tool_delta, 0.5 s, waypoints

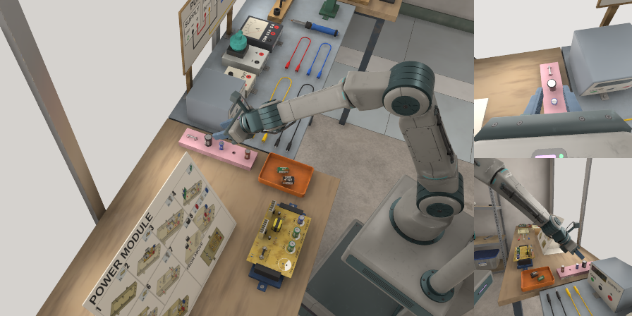R -2 1032 832, -62 71 32, 45 -1 89, 38. Camera 1140, 4 82 58, 100 -5 0

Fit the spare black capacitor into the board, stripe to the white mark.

R489496571507502495500
